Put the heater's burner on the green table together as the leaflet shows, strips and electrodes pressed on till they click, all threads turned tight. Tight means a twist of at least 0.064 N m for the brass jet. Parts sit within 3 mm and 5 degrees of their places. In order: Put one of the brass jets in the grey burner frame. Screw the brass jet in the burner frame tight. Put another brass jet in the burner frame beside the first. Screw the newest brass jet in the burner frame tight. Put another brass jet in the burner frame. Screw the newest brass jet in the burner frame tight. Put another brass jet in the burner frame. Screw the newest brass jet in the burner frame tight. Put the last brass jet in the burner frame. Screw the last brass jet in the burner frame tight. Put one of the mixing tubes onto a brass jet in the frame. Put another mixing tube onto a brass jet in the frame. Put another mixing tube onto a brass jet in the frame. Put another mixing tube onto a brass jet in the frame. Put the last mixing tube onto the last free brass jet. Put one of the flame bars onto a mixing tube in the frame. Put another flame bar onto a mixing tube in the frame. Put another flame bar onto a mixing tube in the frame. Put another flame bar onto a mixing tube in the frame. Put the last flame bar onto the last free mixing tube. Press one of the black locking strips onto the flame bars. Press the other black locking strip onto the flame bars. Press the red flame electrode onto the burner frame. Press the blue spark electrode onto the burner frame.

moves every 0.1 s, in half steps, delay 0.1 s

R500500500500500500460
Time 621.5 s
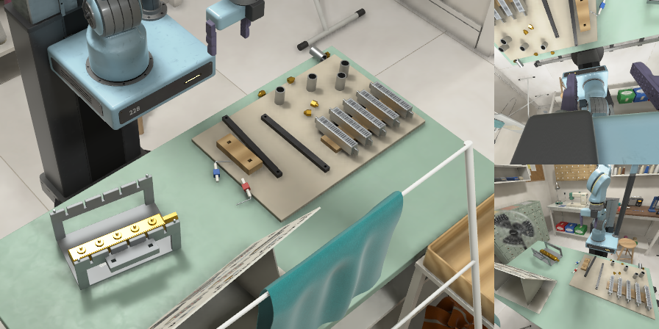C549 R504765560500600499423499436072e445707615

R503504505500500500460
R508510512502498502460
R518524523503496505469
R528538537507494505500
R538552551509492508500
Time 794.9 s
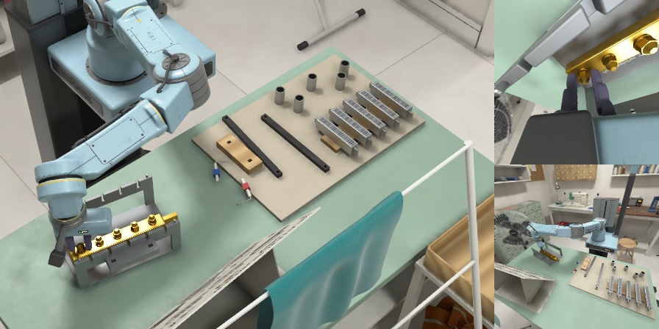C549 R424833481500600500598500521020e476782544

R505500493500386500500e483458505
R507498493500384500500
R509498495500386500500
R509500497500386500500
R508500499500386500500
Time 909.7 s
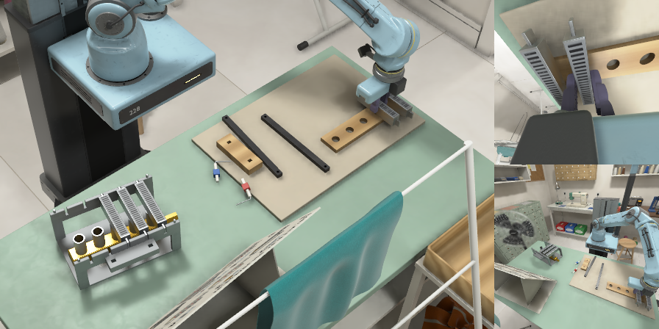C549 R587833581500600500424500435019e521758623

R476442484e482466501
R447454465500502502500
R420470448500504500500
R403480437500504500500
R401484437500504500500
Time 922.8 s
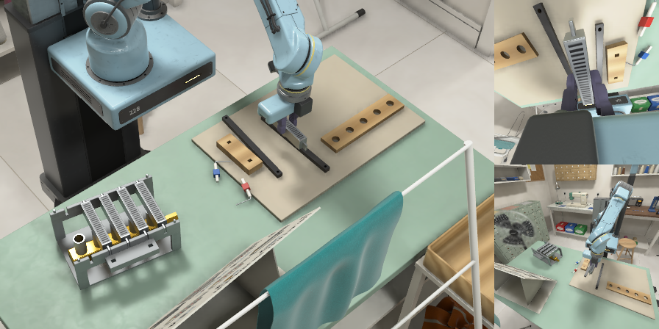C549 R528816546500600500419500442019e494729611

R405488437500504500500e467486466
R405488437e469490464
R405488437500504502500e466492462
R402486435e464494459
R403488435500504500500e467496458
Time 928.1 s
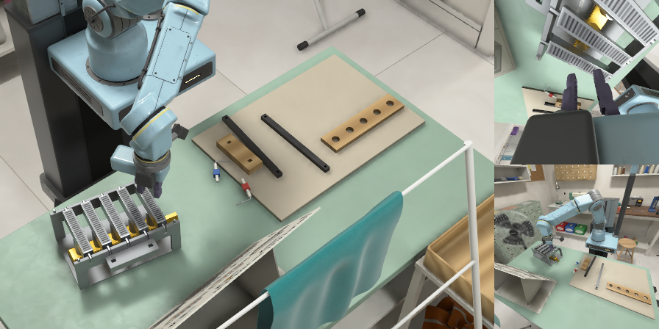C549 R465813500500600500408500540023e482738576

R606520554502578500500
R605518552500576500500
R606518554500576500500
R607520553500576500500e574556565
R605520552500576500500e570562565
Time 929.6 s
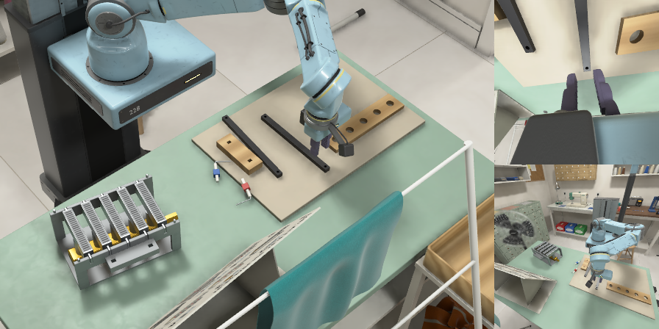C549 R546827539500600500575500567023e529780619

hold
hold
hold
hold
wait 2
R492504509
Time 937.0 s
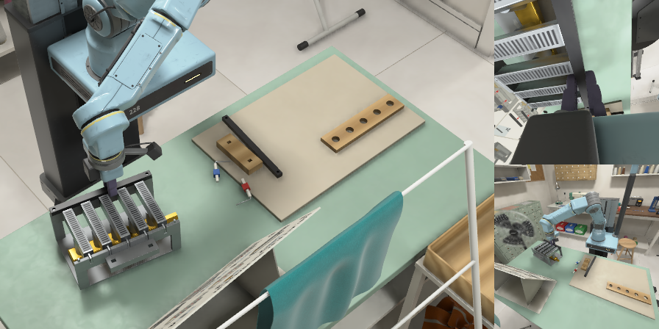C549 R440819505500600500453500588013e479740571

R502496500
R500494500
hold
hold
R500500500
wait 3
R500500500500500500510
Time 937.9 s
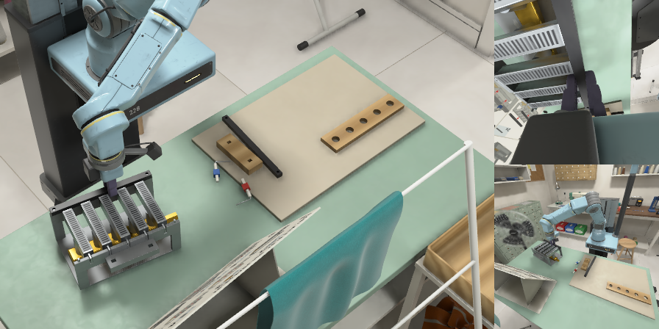C549 R440819505500600500453500588013e479740571

R500500500500500500509
hold
hold
R500494500
R502482498
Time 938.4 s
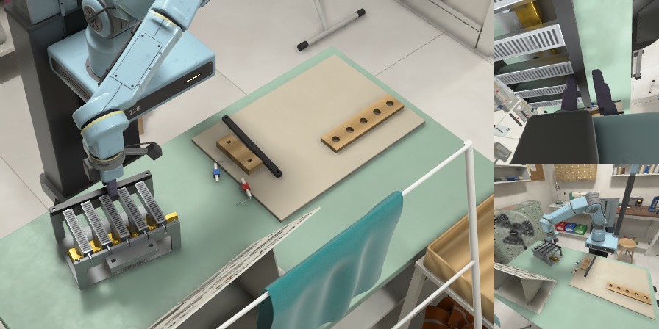C549 R441819505500600500453500588022e479740571

R508466501500496500500
R516454513500490500500
R529456531500478500500
R553486558500458500500
R570514577502444500500
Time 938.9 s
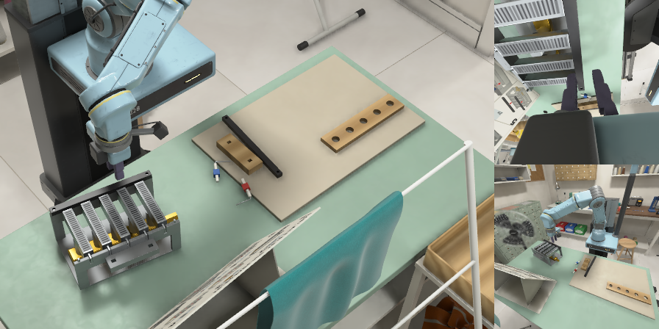C549 R445810510500600499442501581022e478734578

R577524584502438500500e513464577
R575524584500440500500
R577526582500440500500
R577526584500440500500
R575524584500440500500
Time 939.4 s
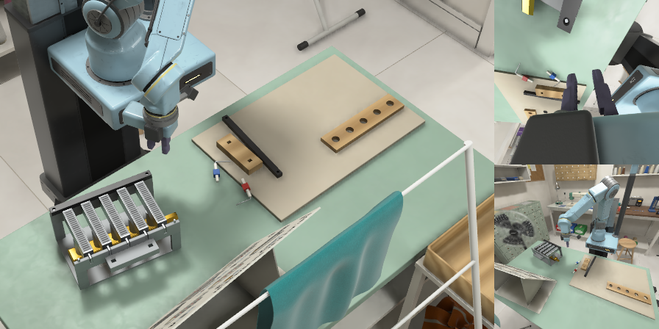C549 R467817532500600500407500536022e480723598

R577524584500438500500
R577526584502440500500e504486551
R577526584502440500500
R575524582500440500500
R572522579500444500500
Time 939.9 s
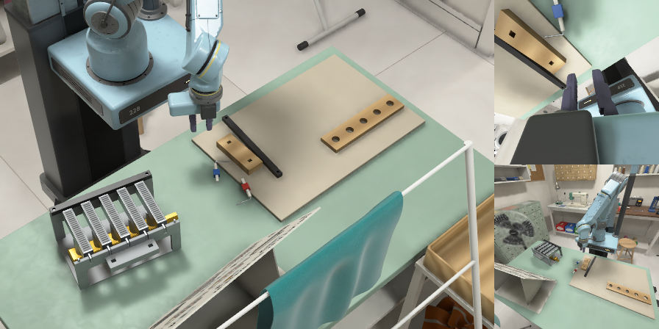C549 R488824555500600501402500478022e479718613

R565522572500450500500
R552518555500460500500
R534510536500472500500
R519506521500484500500
hold
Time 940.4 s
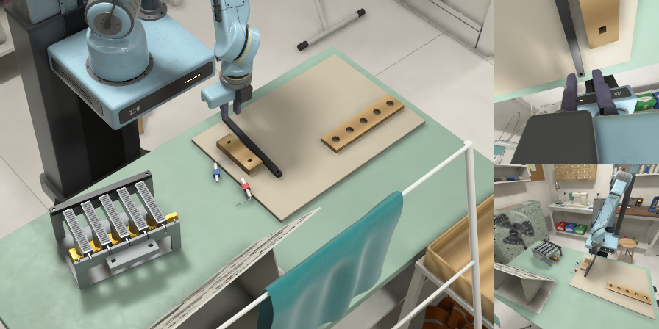C549 R502828570500600500418500443022e481718621

hold
hold
hold
R502500500
hold
R500500500
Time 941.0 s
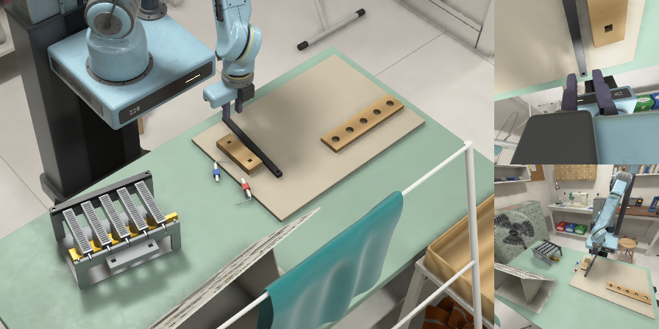C549 R503828570500600500418500442022e481718621

hold
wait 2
R500510500
R500522498
R500538498
R500546500e532524481
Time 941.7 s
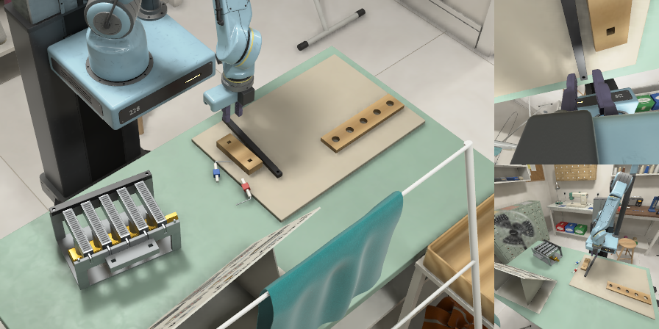C549 R503832570500600500418500442022e482719620

R500540500e527522482
R500526498e516514487
R498512498
R498504500
hold
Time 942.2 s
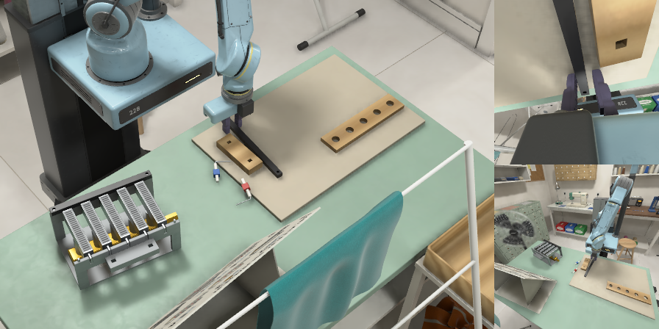C549 R503840570500600500418500442022e488723616

hold
R500500500500502500478
hold
hold
hold
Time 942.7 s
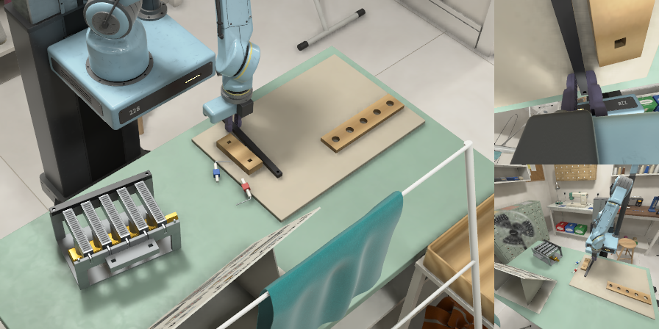C549 R503840570500600500418500443014e488723616

hold
hold
hold
hold
R506498503
R511496508
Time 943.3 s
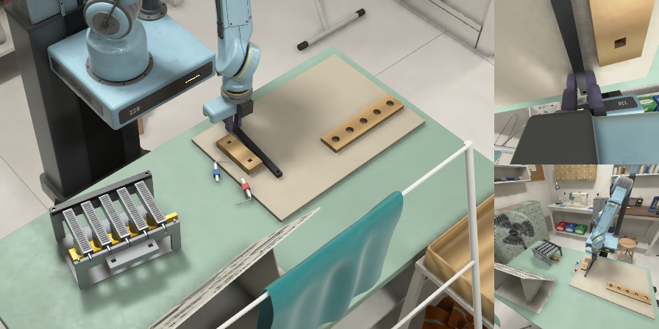C549 R503840570500600500418500443013e488723616

R513500508
R511502508
R508502503
R502500500500498498510
R500500500
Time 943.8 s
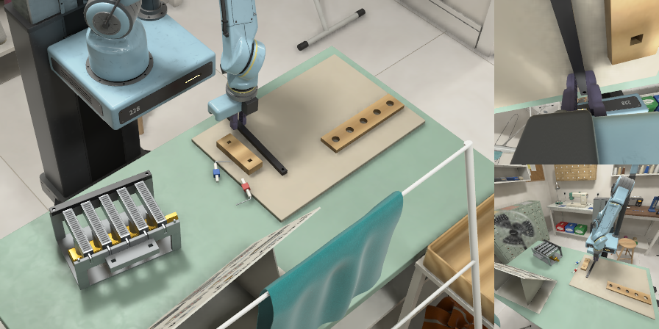C549 R506840572500600500418500443013e489723617

R500500500500500500500
hold
hold
hold
R507500495
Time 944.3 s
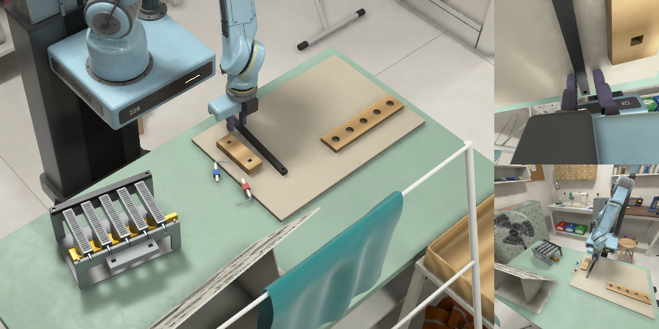C549 R506840572500600500418500443023e489723617

R516498487
R527500470
R532500457
R527502458
R517502468500498500500
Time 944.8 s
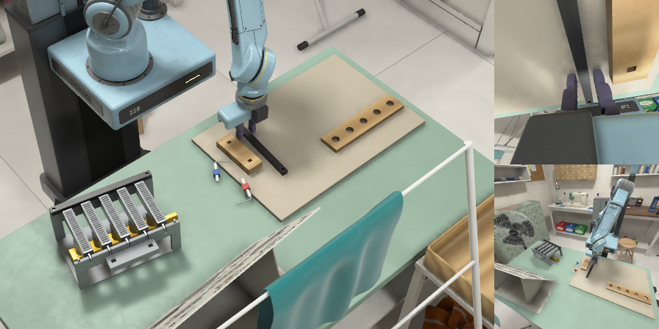C549 R512839564500600500418500443023e492726615

R507500483
R501500494
hold
hold
R500500500500500500477
hold
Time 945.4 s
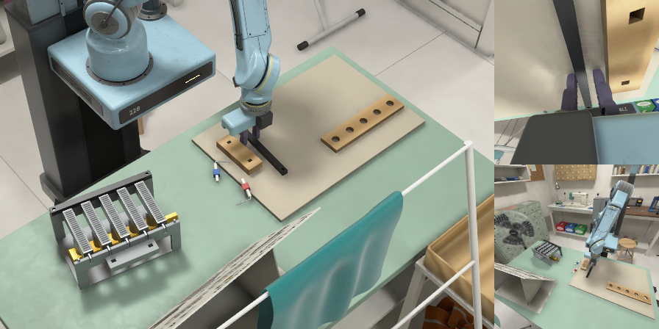C549 R513840561500600500419500442023e494728612

hold
hold
hold
hold
hold
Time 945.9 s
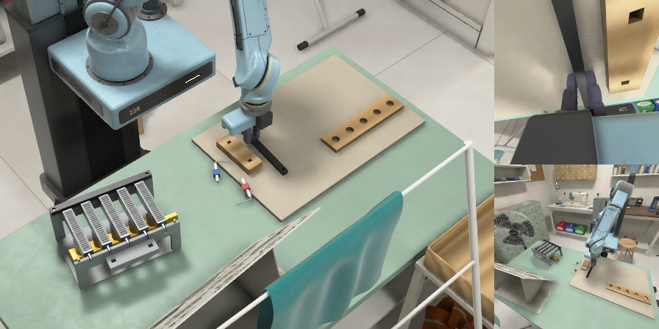C549 R513840561500600500419500442013e494728612

hold
R500488500
R498474498500502500500
R493452493500504500500
R489434484500510500500e472476520
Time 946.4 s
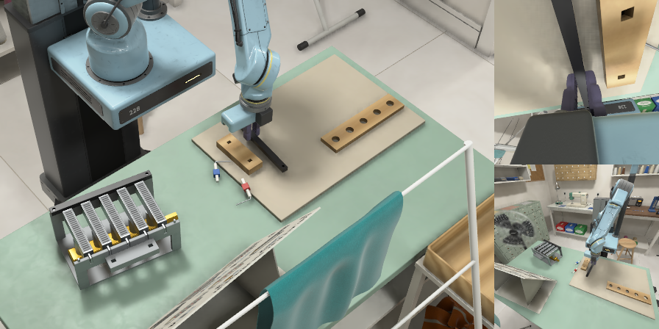C549 R513836561500600500418500443013e492727613

R476424461500522500500
R462432439500534500500
R449450418500544500500
R440466409500550500500
R439478406500552500500
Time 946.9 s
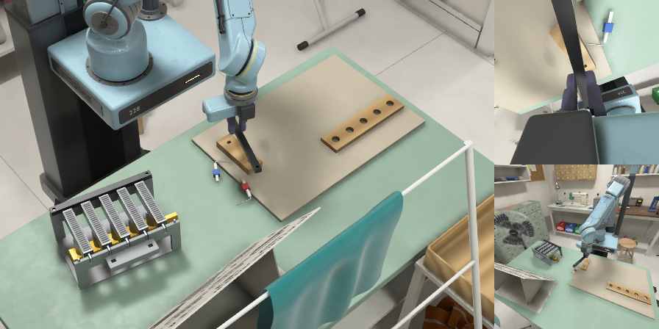C549 R502819546500600500405500469013e485722612

R440482409500550500500e511524447
R439480406500552500500e512528443
R439480406500552500500e507530436
R437480404500552500500
R440480409500550500500
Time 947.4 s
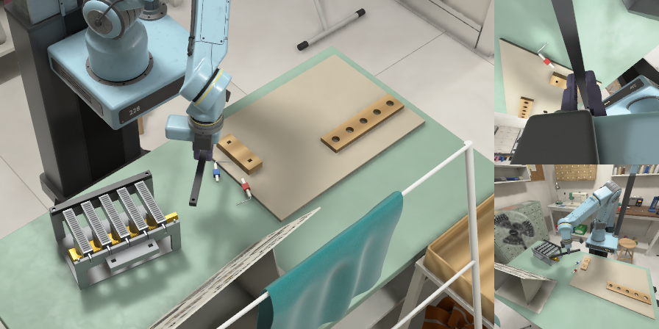C549 R485813520500600501402500519013e487728597

R439480406500552500500
R439480406500552500500
R437480404498552500500
R439482406498552500500e477552419
R438484408500552500500e470560416
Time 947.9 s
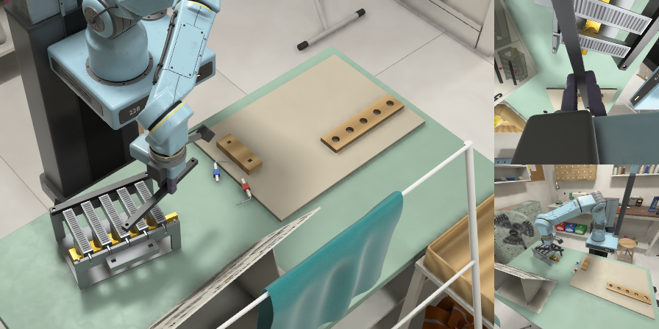C549 R468807495500600500423500564013e483739576

R444492413500548500500
R453518431498538500500
R470544452498526500500
R488546476
R497530493500504500500
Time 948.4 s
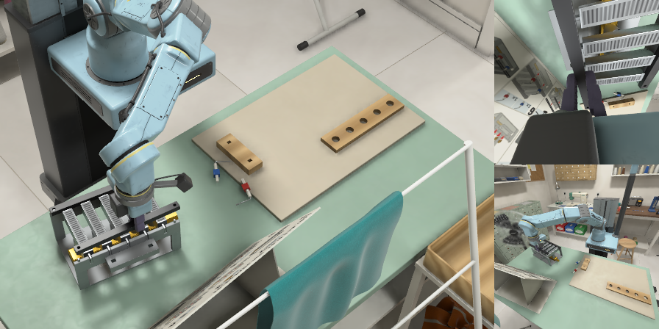C549 R456812476500600501450499587013e475755556

R500512502
hold
R500500500
R500500500
hold
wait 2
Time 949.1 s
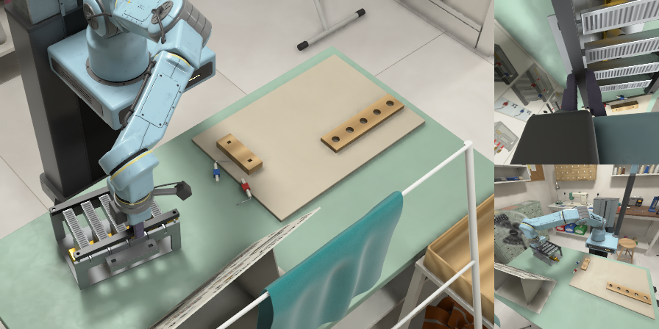C549 R456814476500600500451500587013e475757555

R500506502500502500500
R500514502498504500500
R500516500
R500514500
R498512500
R500510500
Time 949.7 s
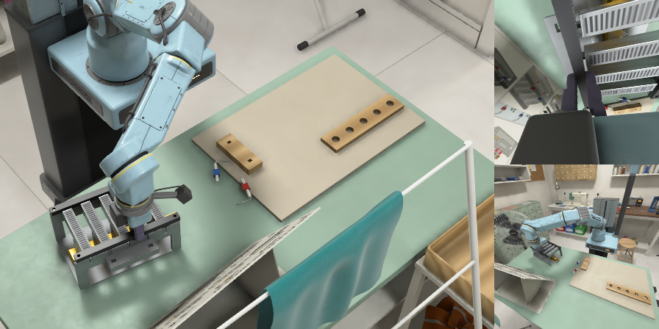C549 R455817476500600499452501588013e476758555

R500510500
R500502500500500500500
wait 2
R500506500
R500512500
R500520500
